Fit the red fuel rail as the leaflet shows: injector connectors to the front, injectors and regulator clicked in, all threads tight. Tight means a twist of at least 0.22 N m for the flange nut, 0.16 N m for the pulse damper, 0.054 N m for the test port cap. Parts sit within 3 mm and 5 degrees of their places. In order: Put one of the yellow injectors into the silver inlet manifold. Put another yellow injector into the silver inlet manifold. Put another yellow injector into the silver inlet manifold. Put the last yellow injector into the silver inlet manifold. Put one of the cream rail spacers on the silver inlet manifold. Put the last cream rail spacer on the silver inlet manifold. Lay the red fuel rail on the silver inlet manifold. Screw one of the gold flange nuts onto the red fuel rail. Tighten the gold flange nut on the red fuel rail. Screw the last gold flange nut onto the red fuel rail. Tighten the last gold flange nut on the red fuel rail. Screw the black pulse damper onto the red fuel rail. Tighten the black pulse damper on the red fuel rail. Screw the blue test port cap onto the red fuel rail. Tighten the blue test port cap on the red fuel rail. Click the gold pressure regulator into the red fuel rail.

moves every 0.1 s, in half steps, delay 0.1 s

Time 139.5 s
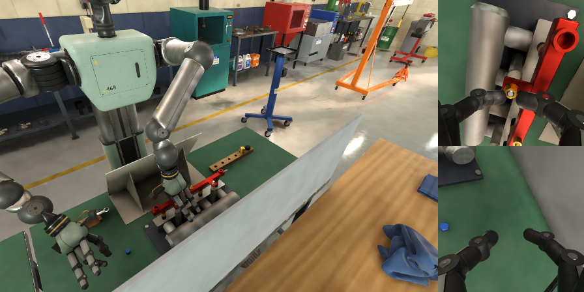C538 R422675326572566477521448417030t500475644i523602629m500523646r477601631e307586361 L467676376510599492424513563010t500515628i523402634m500487630r477406637e483559437

Li500497498m500493500r500494496
Li500496497m500496500r500496497
Li500496497r500495496
Lr500495495
Lt500501501i500498498r500496496
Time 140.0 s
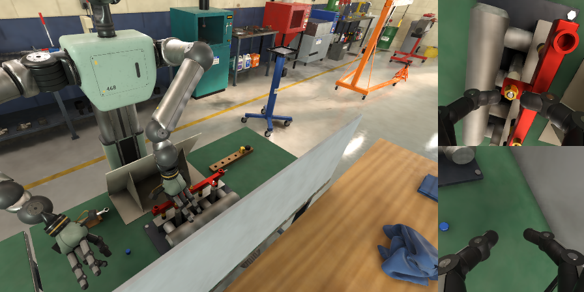C538 R422675326572566477521448417030t500475644i523602629m500523646r477601631e307586361 L467677376510599492424513563020t500519628i523399631m500481630r477401633e483559437

Lr500496497
L502498501
L502498501499476502500
L500498503499434502500
L500498503500406500500
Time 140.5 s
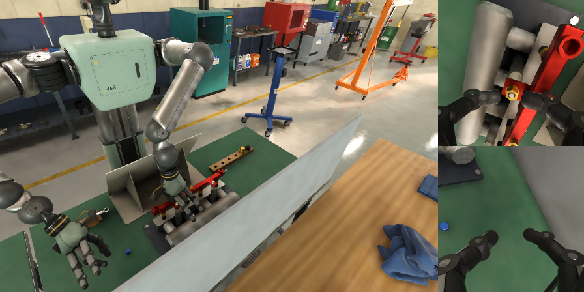C538 R422675326572566477521448417030t500475644i523602629m500523646r477601631e307586361 L467677376510599493415512552021t500520629i523397629m500481630r477398629e483560437

L499500504500394500500
L499500504500394500500
L500498503500396500500
L500498503501396498500
L500498503501396498500
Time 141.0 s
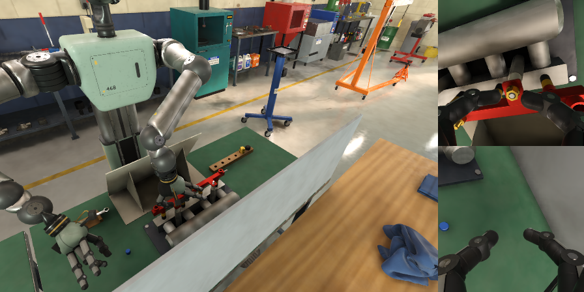C538 R422675326572566477521448417030t500475644i523602629m500523646r477601631e307586361 L467677376511599505410512458021t500520629i523397629m500481630r477397629e482570435

L499498504500394500500e490526493
L501498506500396500500e493514495
L502498504500396500500e498510496
L500498503498396499500e502504501
L500500503498394499500e511506505
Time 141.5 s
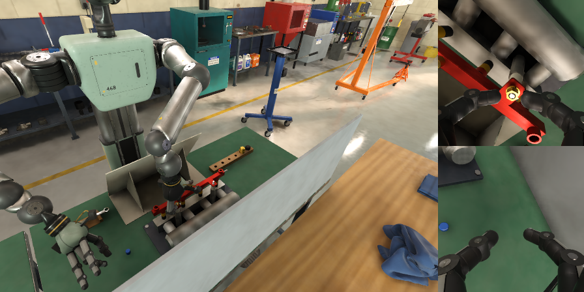C538 R422675326572566477521448417030t500475644i523602629m500523646r477601631e307586361 L467677376501599512488512401021t500520629i523397629m500481630r477397629e481575434

L499500504500394500500
L501498506500394500500e525510513
L502498504500394500500
L502496504500394500500e531514519
L501498506499396502500e535510523
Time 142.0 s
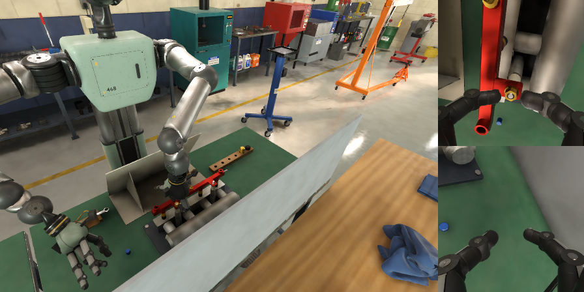C538 R422675326572566477521448417030t500475644i523602629m500523646r477601631e307586361 L467677376490599507577512438021t500520629i523397629m500481630r477397629e488578438

L499498504499396502500
L499500504500392500500
L500500503500392500500e525514520
L500498503500394500500
L499496504500394500500
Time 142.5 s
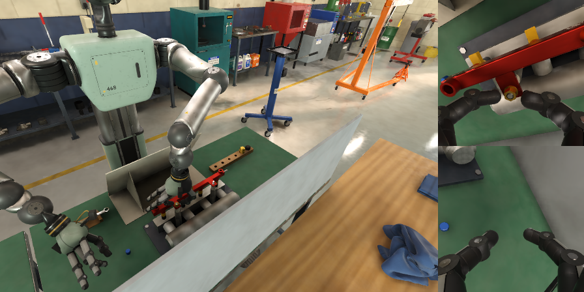C538 R422675326572566477521448417030t500475644i523602629m500523646r477601631e307586361 L467677376488599495594512532021t500520629i523397629m500481630r477397629e497582445

L499498504499394502500e512526511
L500498503499394502500
L500498503500394500500e497504498
L499500504500418500500
L499498502498460499500
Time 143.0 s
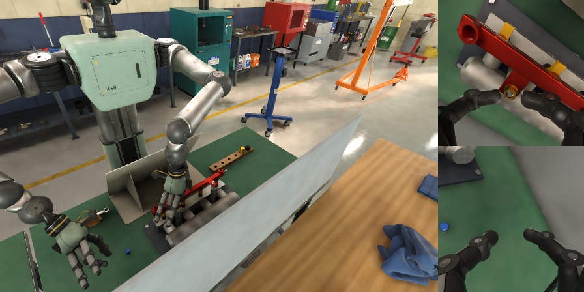C538 R422675326572566477521448417030t500475644i523602629m500523646r477601631e307586361 L467677376497599488525513596021t500520629i523397629m500481630r477397629e501587448

hold
hold
hold
L498498503502496501500t500496500m500503500
L498498503502492501500t500495500m500505500
Lt500495500
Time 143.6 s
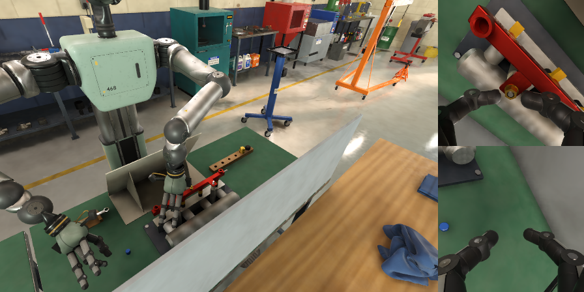C538 R422675326572566477521448417030t500475644i523602629m500523646r477601631e307586361 L467677376498599487515513598020t500520629i523397629m500482630r477397629e500587448

Lt500496500m500505500
Lt500497500m500505500
Lt500497500m500505500
Lt500499500m500501500
Lt500498498i500502502m500505497r500502502
Li500505504r500505504
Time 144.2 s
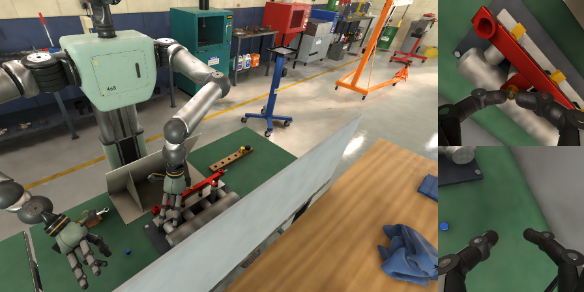C538 R422675326572566477521448417030t500475644i523602629m500523646r477601631e307586361 L467676376498599488512512598008t500514630i523397629m500488631r477397629e500587448

Lt500497498m500506497r500505504
Li500497497r500498498
hold
hold
Lr500498498
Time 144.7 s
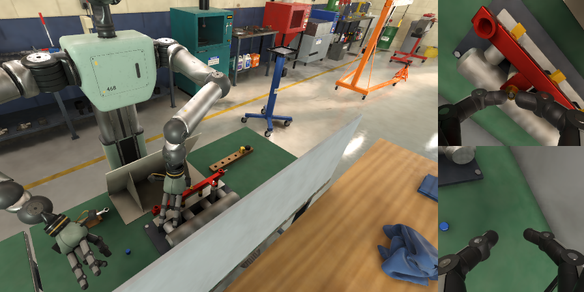C538 R422675326572566477521448417030t500475644i523602629m500523646r477601631e307586361 L467677376498599488512512598008t500514629i523397629m500489630r477398630e500587448

hold
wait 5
L499498504500542500500e498486496
L499498504500584500500
L500500503500600500500
L500500503500602500500
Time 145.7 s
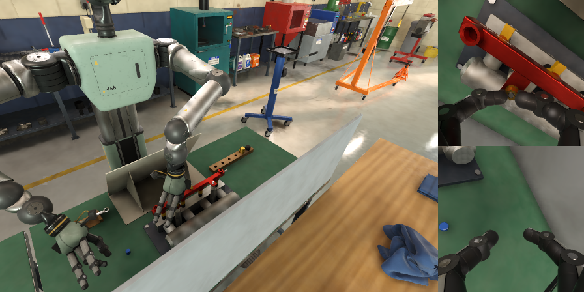C538 R422675326572566477521448417030t500475644i523602629m500523646r477601631e307586361 L467676376495599489542512590007t500514629i523396628m500488630r477397628e500584448

L499500504500600500500e483474483
L499500504500600500500
L499500504500600500500
L499500504500600500500
L499500504500602500500e460470470
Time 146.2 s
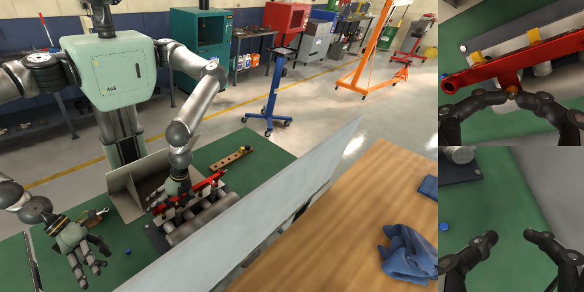C538 R422675326572566477521448417030t500475644i523602629m500523646r477601631e307586361 L466676376488599498598512517007t500514629i523396628m500489630r477397628e496578444

L499500504500602500500
L499500504500600500500
L499500504500600500500
L499500504500600500500
L499500504500600500500e465502480
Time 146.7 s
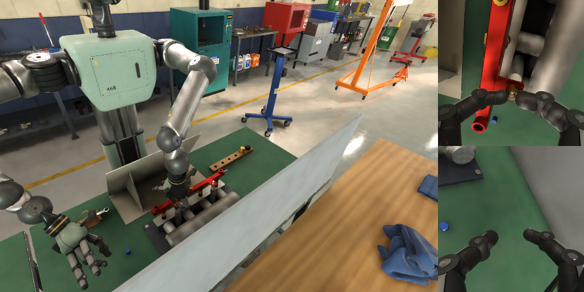C538 R422675326572566477521448417030t500475644i523602629m500523646r477601631e307586361 L466677376491599508570512429007t500514629i523396628m500489630r477397628e485570437

L499500504500602500500e474518484
L499502504500602500500e479512488
L499502504500602500500e483506490
L498500506500602500500e487502494
L498500506500600500500e491498496
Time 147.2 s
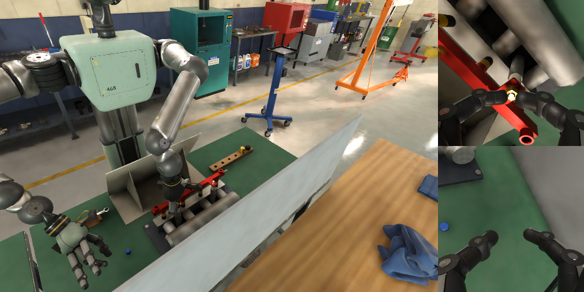C538 R422675326572566477521448417030t500475644i523602629m500523646r477601631e307586361 L467677376502599512482512402007t500514629i523396628m500489630r477397628e479570433

L498502506500600500500e500500500
L498502506500600500500e508502503
L498502506500602500500
L498502506500602500500e511490508
L499500504499600502500
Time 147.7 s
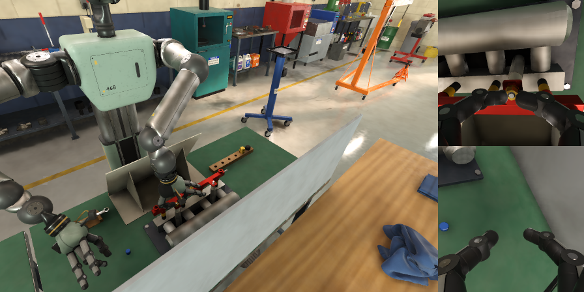C538 R422675326572566477521448417030t500475644i523602629m500523646r477601631e307586361 L467677376511599505410512459007t500514629i523396628m500489630r477397628e480567434

L499500504499600502500
L499500504500600500500
L499500504500602500500
L499500504500594500500
L499500504499558502500
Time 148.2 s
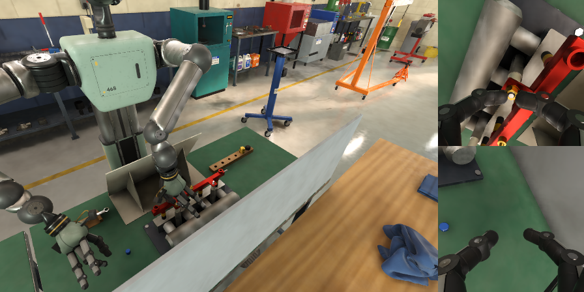C538 R422675326572566477521448417030t500475644i523602629m500523646r477601631e307586361 L467677376511599494414512550008t500514629i523396628m500489630r477397628e482560437

L499500504499520502500
L499500504500502500500
hold
Lt500498499m500504498
Lt500499500m500502500
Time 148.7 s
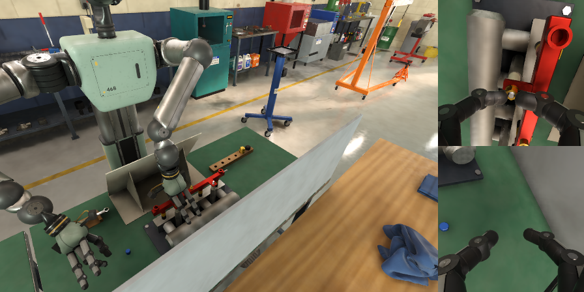C538 R422675326572566477521448417030t500475644i523602629m500523646r477601631e307586361 L466677376509599491430512571008t500514629i523396628m500489630r477397628e482557438

Lt500501500m500499500
hold
L499502504t500502500m500499500
Lt500502500m500499500
Lt500504500m500496501
Lt500504500m500494501
Li500501501m500494500r500500501
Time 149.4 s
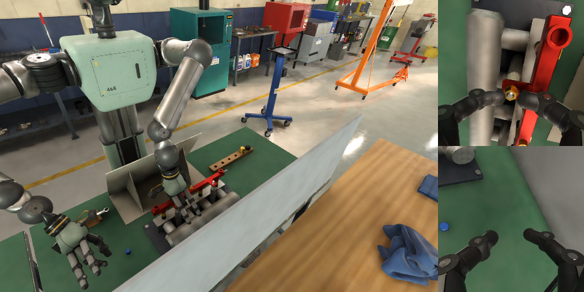C538 R422675326572566477521448417030t500475644i523602629m500523646r477601631e307586361 L466677376508599491430512570014t500517629i523396628m500485630r477397628e482558438

Lt500502500m500497500
hold
hold
Lm500501500
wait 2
L502496501
L502496501500494500500
L500498503500458500500
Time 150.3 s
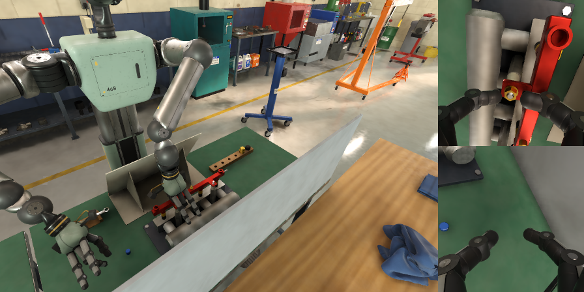C538 R422675326572566477521448417030t500475644i523602629m500523646r477601631e307586361 L466677376508599491430512570020t500519629i523397629m500482630r477397629e482558438

L499500504500420500500
L500500503500404500500
L500498503498402499500
L500498503498402499500
L500498503500402500500
